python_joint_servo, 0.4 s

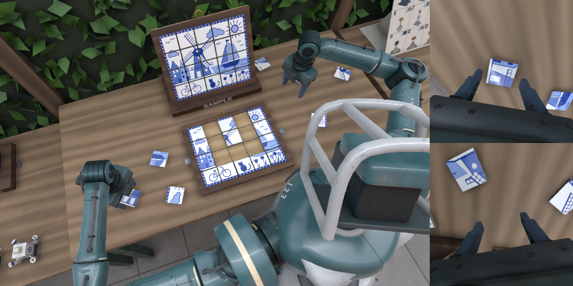R joints 87 52 -78 101 91 -100 -53, 463 -247 58, 0 1 -100, -98 -21 0, 69. L joints 86 85 -81 108 91 -95 -112, 381 436 38, 0 0 -100, 71 -71 0, 69. Torso joints 266. Base. Camera 37 261 864, 40 -17 -90, -46 -89 -4
right.servo_j([1.518, 0.904, -1.360, 1.771, 1.581, -1.741, -0.923])
right.gripper.move(0.069)
left.servo_j([1.493, 1.481, -1.406, 1.886, 1.592, -1.652, -1.948])
left.gripper.move(0.069)
torso.move(0.266)
base.move(0.000, 0.000, 0.000)

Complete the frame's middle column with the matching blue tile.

right.servo_j([1.530, 0.910, -1.408, 1.452, 1.536, -1.696, -1.375])
left.servo_j([1.496, 1.480, -1.404, 1.885, 1.594, -1.658, -1.948])
torso.move(0.264)
